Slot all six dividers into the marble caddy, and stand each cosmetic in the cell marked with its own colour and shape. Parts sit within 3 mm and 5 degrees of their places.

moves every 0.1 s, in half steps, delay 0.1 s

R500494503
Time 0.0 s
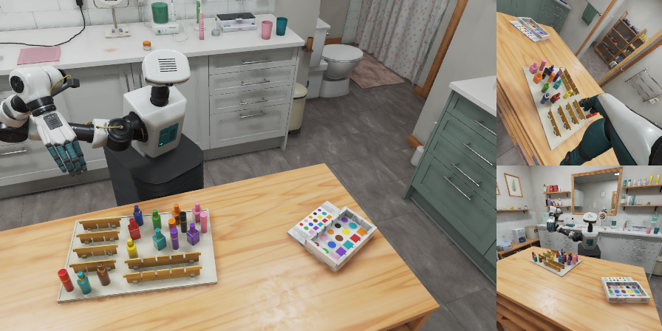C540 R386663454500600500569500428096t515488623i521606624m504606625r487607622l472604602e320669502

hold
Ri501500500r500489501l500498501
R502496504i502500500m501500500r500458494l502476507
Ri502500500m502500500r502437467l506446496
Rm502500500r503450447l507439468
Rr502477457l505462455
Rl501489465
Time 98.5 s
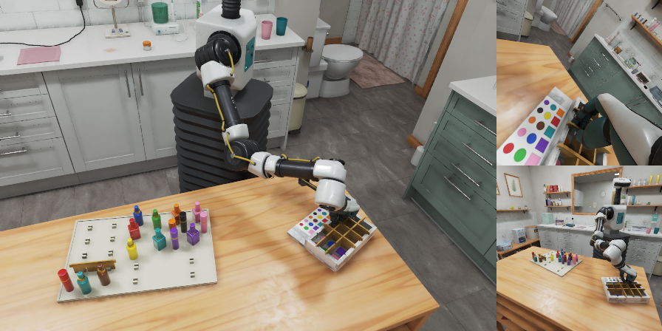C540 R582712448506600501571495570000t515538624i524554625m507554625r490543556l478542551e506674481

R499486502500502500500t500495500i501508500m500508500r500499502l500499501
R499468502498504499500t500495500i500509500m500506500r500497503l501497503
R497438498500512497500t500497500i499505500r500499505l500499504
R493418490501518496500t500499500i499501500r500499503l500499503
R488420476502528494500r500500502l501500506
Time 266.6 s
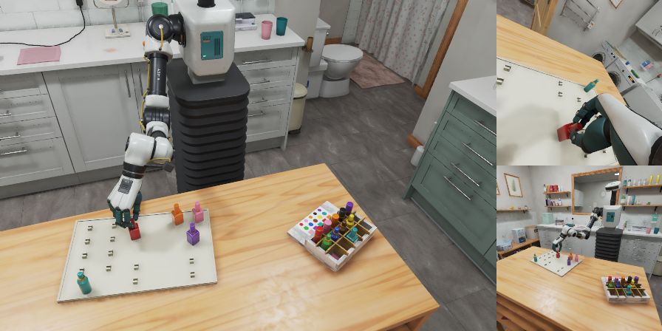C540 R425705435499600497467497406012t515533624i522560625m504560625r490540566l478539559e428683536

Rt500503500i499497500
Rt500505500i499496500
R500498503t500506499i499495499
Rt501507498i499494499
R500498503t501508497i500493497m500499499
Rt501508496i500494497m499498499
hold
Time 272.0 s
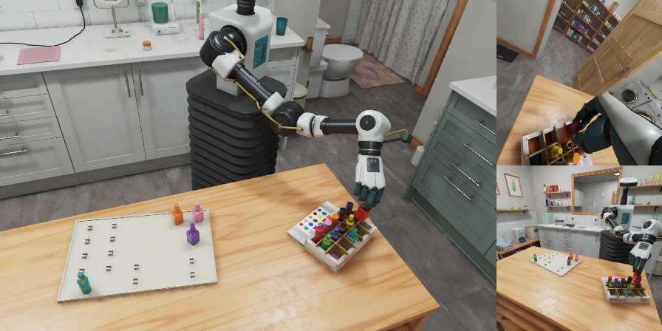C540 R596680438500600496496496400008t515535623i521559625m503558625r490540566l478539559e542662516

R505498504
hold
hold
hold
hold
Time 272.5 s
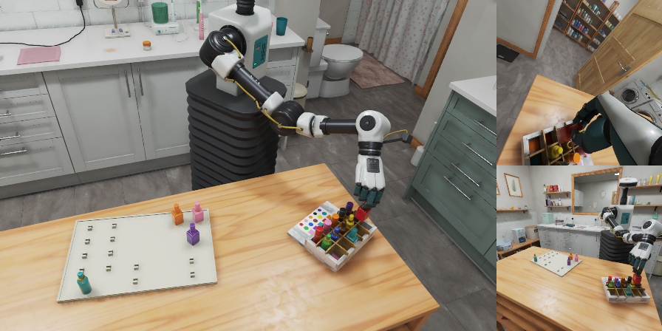C540 R596680438500600497496497400008t515535623i521559625m503558625r490540566l478539559e542662516

hold
hold
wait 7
R501494506
hold
hold
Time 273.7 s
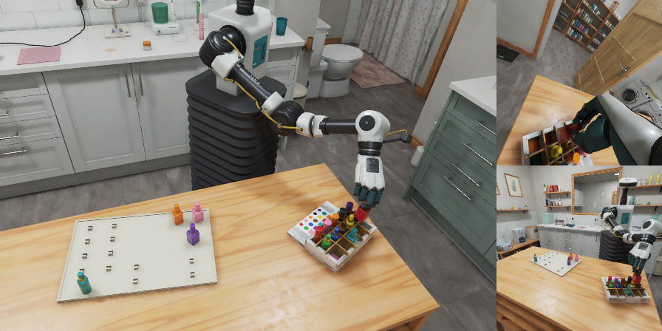C540 R596680438500600497496497400008t515535623i521559625m503558625r490540566l478539559e542662516

hold
R508506503497498500500
R514518505494494501500
R514540505493492502500
R509554504493492502500
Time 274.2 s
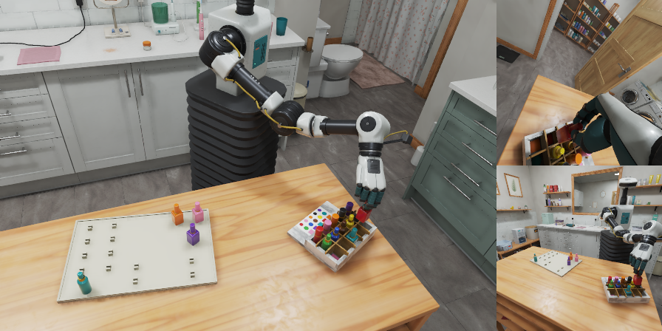C540 R597682438500600495498495400008t515535623i521559625m503558625r490540566l478539559e543662517

R504558505494494501500
R500546503494496501500
R498532503
R498518503
R500506503
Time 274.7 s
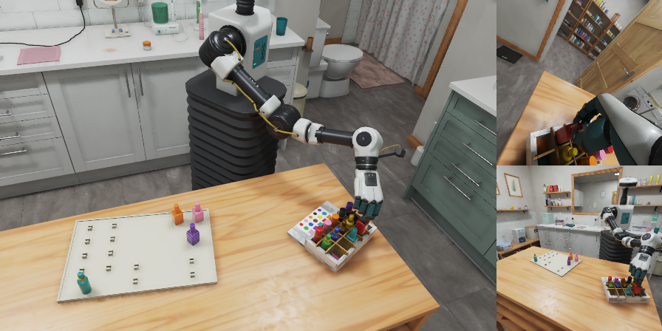C540 R599695438499600490502491400008t515535623i521559625m503558625r490540566l478539559e540668520

hold
hold
hold
R496498505
R496502505
R496508505
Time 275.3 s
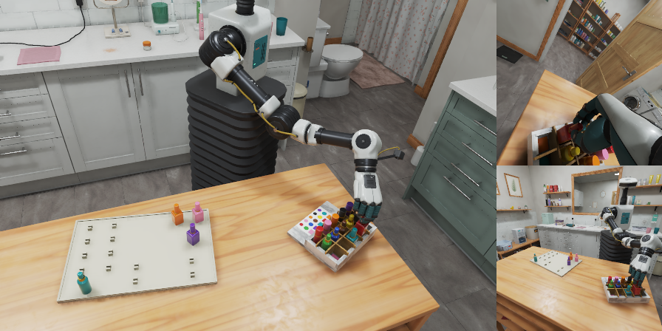C540 R599697439499600490502490400008t515535623i521559625m503558625r490540566l478539559e540669520

R498512503
R498520503
R500524503
R500522503
R500516503
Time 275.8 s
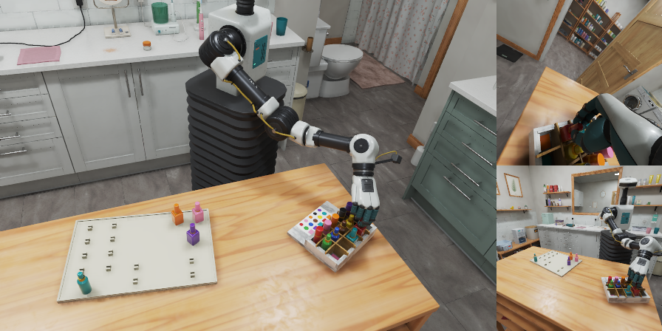C540 R598702439499600491502491400008t515535623i521559625m503558625r490540566l478539559e539670521

R499510502
R499506502
hold
hold
Rt500500501i500499500m501500500
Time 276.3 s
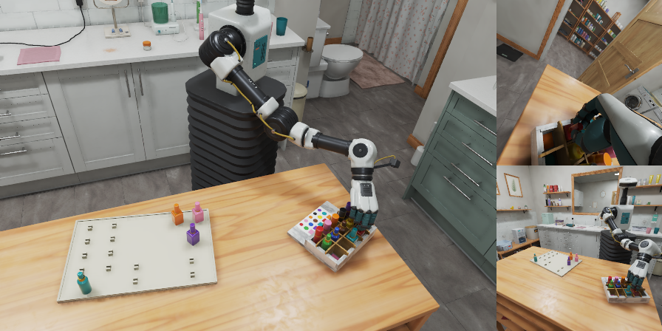C540 R598705438499600490502490400009t515534624i521559625m504558625r490540566l478539559e539670521

Ri500499500
Rt500499500i500501500m500501500
Rt500498499i500503500m499503500
R499488504500498500500t500496499i499505500m499505500
R498474503m499504500
R491452496503498500500i501503500m501504500
R480440483506496499500t500498501i502502500m502503500
R459444464507496498500i503501500m503502500
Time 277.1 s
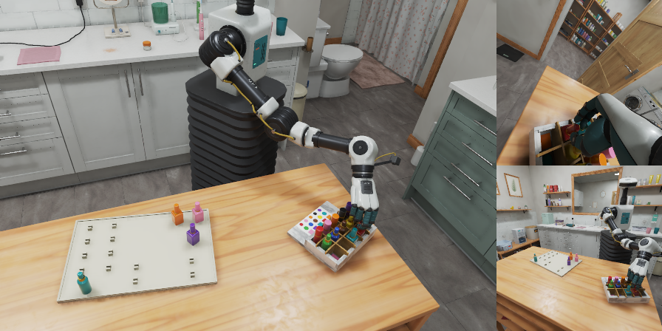C540 R598701438499600491504491400019t515530623i520565626m503563625r490540566l478539559e539670520

R439462447
R428478436503498500500t500499500
R428488436503498500500
R436492445
R448494456
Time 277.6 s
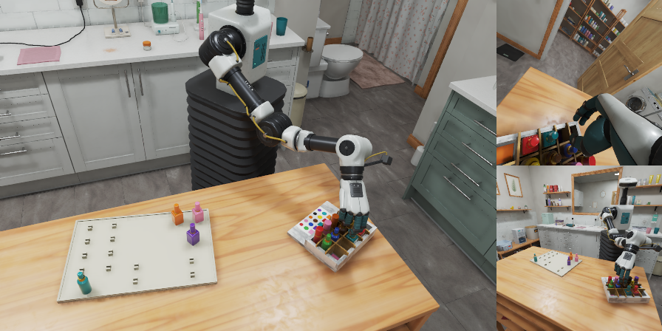C540 R583692424500600495506495400022t514528624i523565626m506565625r490540566l478539559e531669509

R464496471500500500500
R476496482
R488496493
R496496499500500500500
hold
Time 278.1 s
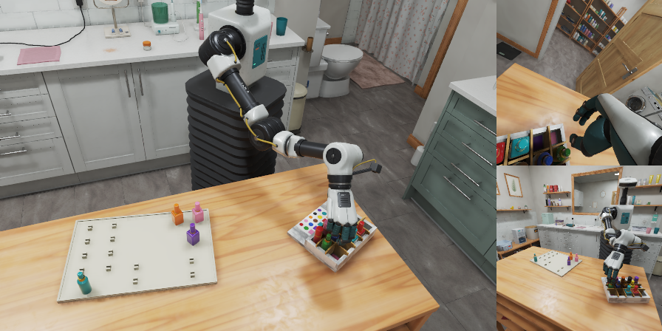C540 R575692417500600496506496400022t514528624i523565626m506565625r490540566l478539559e525669504

hold
hold
B500498497
B498493490
B495487479
R494496501 B493479468
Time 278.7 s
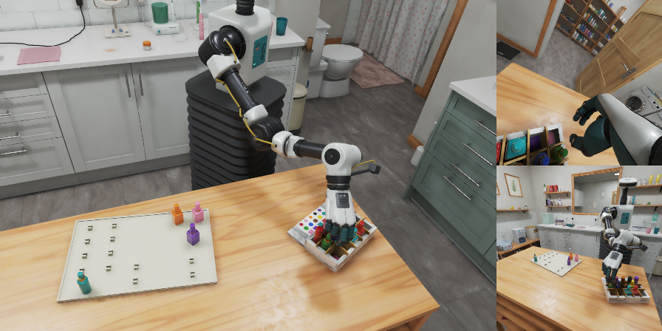C540 R572692415500600496505496400022t514528624i523565626m506565625r490540566l478539559e524669503

B491473458
B489467448
B487462441
B485459435
B484458433
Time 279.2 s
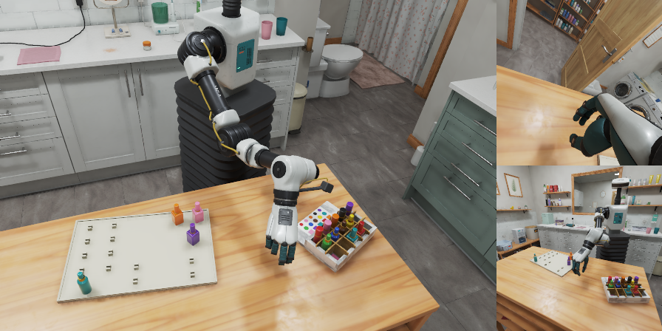C540 R528692397499600496488496401022t514528624i523565626m506565625r490540566l478539559e494669492

B484456431
B484456431
B484458433
B485461437
B487464443
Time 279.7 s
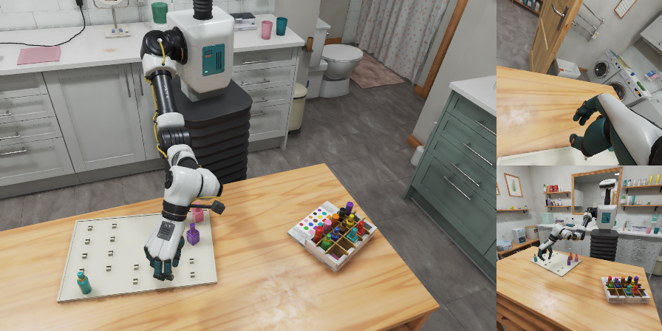C540 R456692386499600497464496407022t514528624i523565626m506565625r490540566l478539559e448669486

B489469451
B491475461
B494481470
B497488481
hold
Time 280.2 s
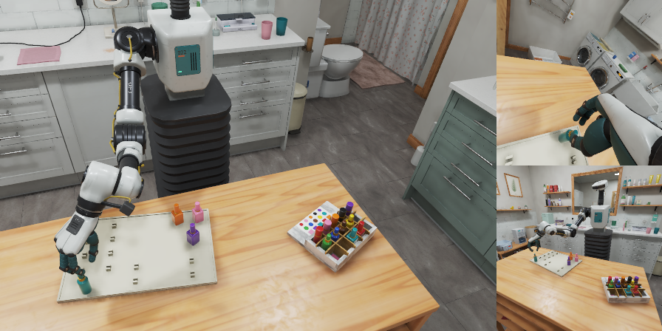C540 R407692388498600497448496414022t514528624i523565626m506565625r490540566l478539559e417669488

hold
hold
hold
hold
hold
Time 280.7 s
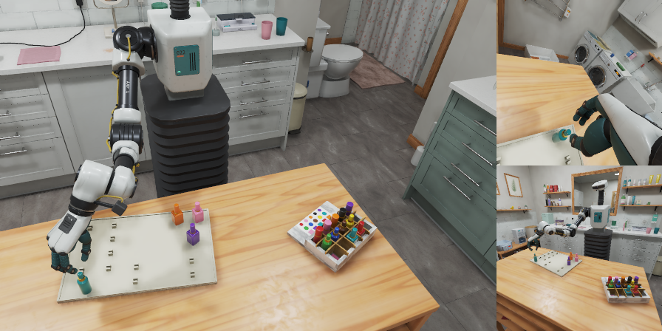C540 R405692389498600497447496415022t514528624i523565626m506565625r490540566l478539559e414669488

hold
hold
hold
hold
R500496503
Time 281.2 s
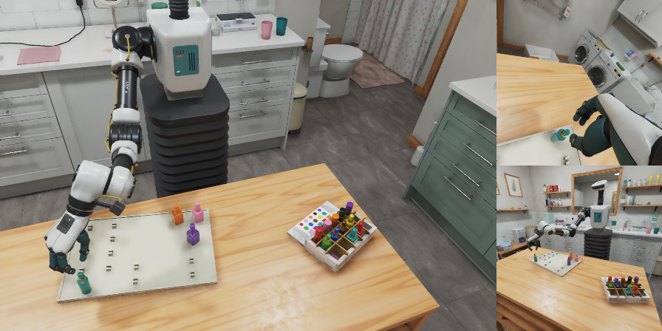C540 R404692389498600497447496415022t514528624i523565626m506565625r490540566l478539559e414669488

hold
hold
hold
R500512503
R499530504
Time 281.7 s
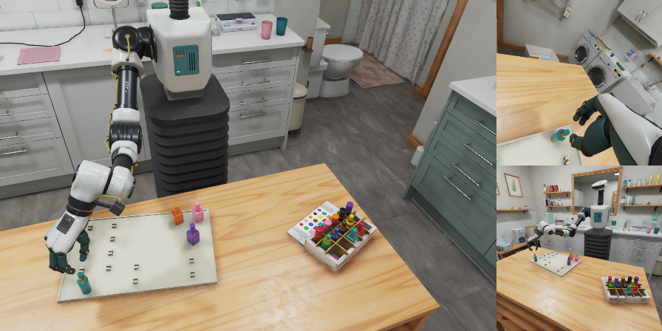C540 R403692389498600497447496415022t514528624i523565626m506565625r490540566l478539559e414669488

R499544504
R500548503
R502540504
R502524504
R503508502
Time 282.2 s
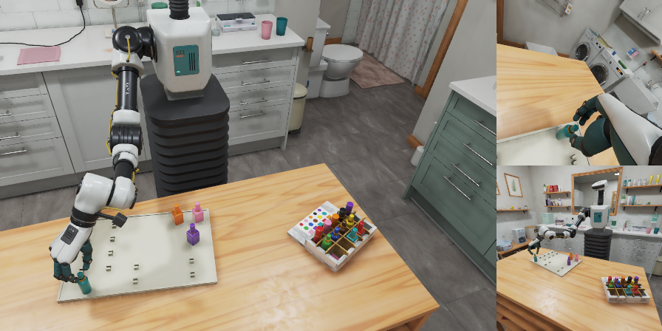C540 R403703389498600497447496415022t514528624i523565626m506565625r490540566l478539559e414672491

hold
hold
hold
R500496503t501509500i498493500m498492500
hold
Rt501507500i498493500m499493500
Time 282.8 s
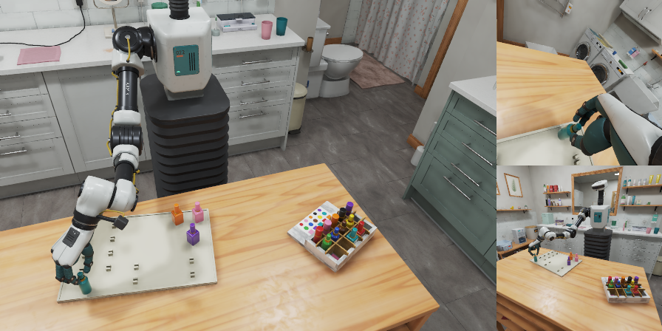C540 R403705389498600497447496415015t515532624i522562626m505562625r490540566l478539559e414672491

hold
Rt500502500i499496499
Rt500503500i499495499
R500496503t500505499i500494498
Rt500506499i500493498
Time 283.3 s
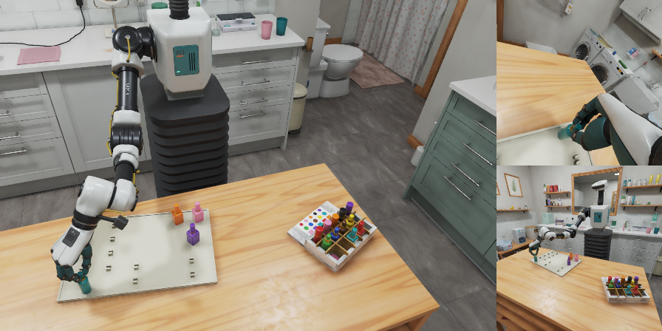C540 R403705389498600497447496415007t515535625i521558626m504557625r490540566l478539559e414673491

Rt500507498i500493497
Rt501508497
hold
hold
hold
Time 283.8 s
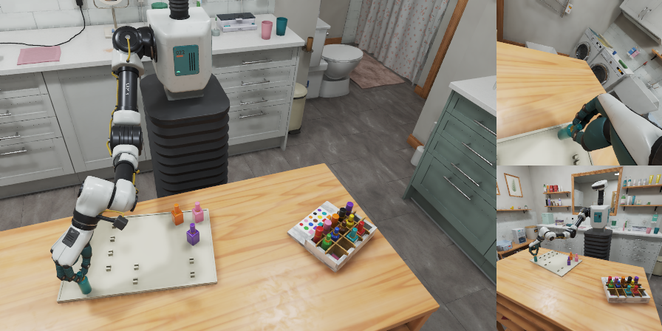C540 R403705389498600497447496415006t514536624i521557625m504557625r490540566l478539559e414672491

R502484504
R502470504500502500500
R505446504500506500500
R508428506500508500500
R522412511500510500500
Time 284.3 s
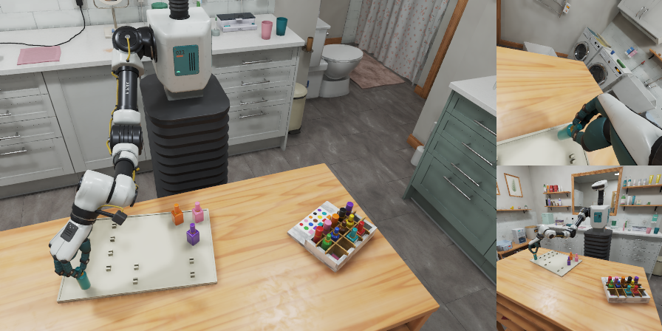C540 R404698389498600497445496416006t514536624i521557625m504557625r490540566l478539559e414671490

R538412519500510500500
R560424527500508500500
R572444534500506500500
R572466534
R564480531
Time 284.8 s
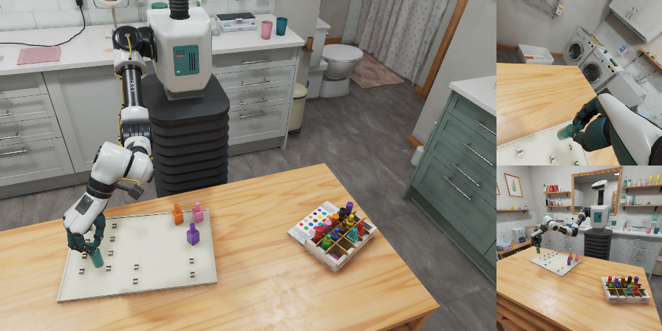C540 R416680395498600497439496421006t514536624i521557625m504558625r490540566l478539559e423667488

R545492523
R528496516
R513496510
R506496505
hold
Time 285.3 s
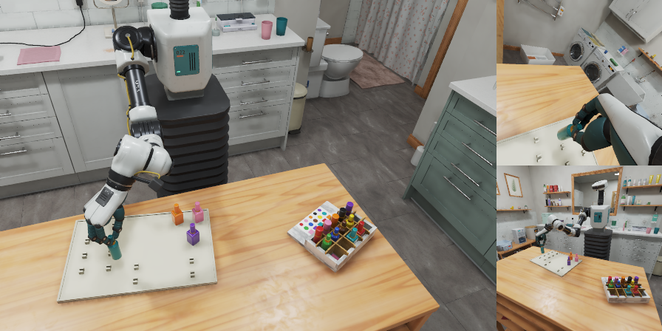C540 R425679399498600497439496421006t514536624i521557625m504558625r490540566l478539559e430668491

hold
B500503503
B501510512
B503521525
B504532538
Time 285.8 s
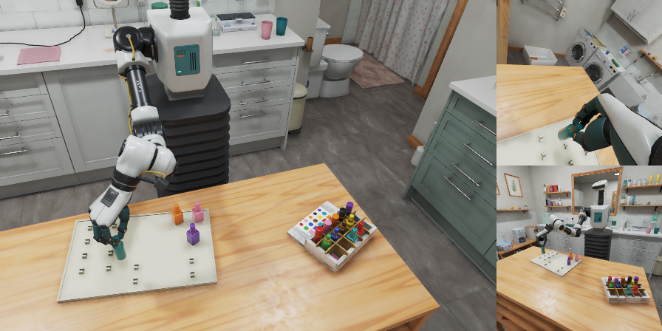C540 R431679398498600497441497419006t514536624i521557625m504558625r490540566l478539559e433668491

B505542550
B505551560
B505557568
B505561573
B506563576
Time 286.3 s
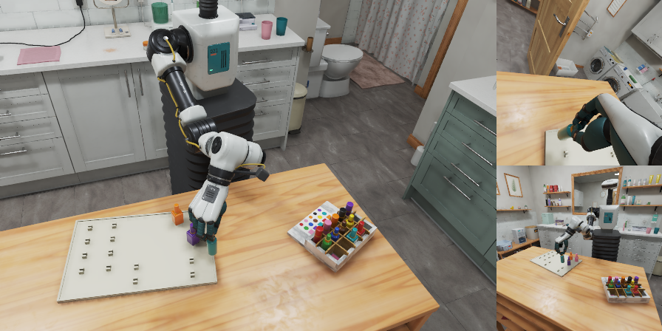C540 R495679406499600497460496409006t514536624i521557625m504558625r490540566l478539559e473667496

B505564576
B505563575
B505559570
B505553563
B504544553
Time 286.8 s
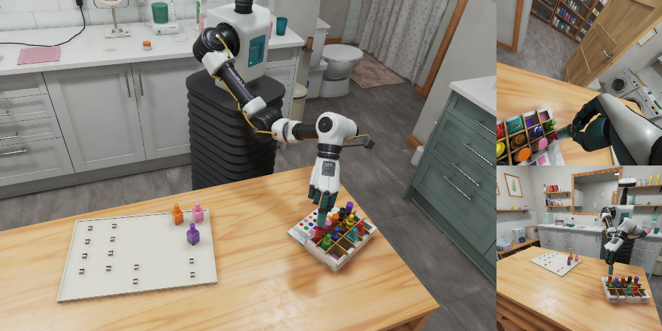C540 R570679435499600496486496401006t514536624i521557625m504558625r490540566l478539559e525668515

B504535542
B503525530
B501514517
hold
hold
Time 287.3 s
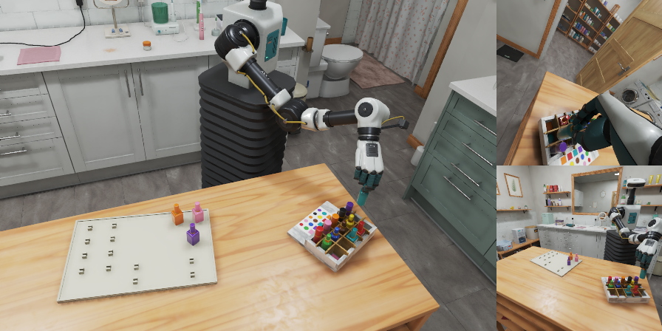C540 R600679454500600496498496400006t514536624i521557625m504558625r490540566l478539559e548668531

hold
hold
hold
hold
hold
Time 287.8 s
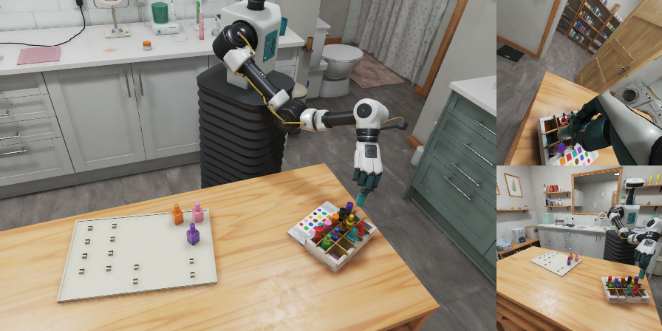C540 R599679453500600496498496400006t514536624i521557625m504558625r490540566l478539559e549667531

hold
hold
R500496503
hold
hold
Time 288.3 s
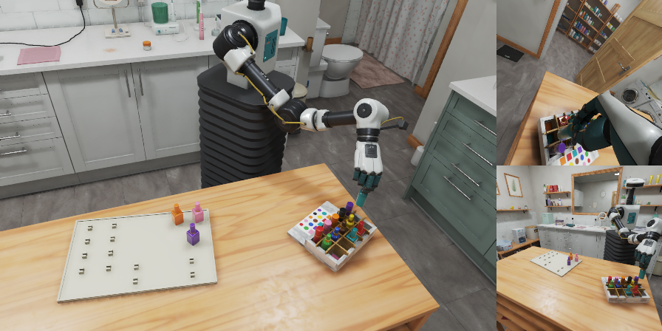C540 R599679453500600496498496400006t514536624i521557625m504558625r490540566l478539559e549667531

hold
R498496503
hold
hold
hold
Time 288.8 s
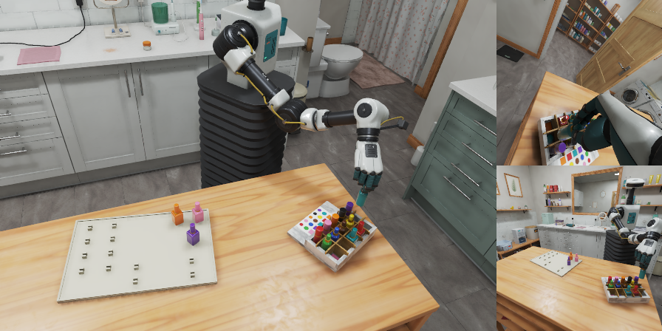C540 R599679453500600496498496400006t514536624i521557625m504558625r490540566l478539559e549668531

R503506500
R504520498499500502500
R504540498498500503500
R503554500498500503500
R500554503498500503500
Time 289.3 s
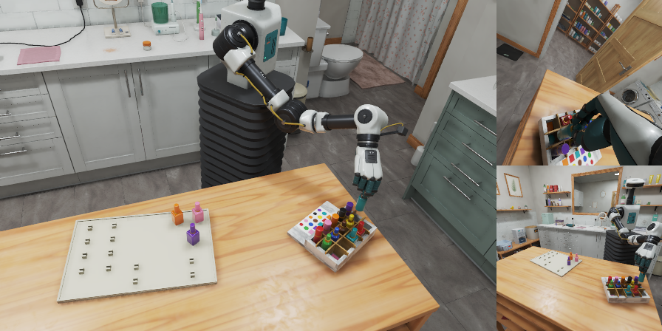C540 R599685452499600496498496400006t514536624i521557625m504558625r490540566l478539559e548669531

R499544504
R500528503499502502500
R500516503
hold
hold
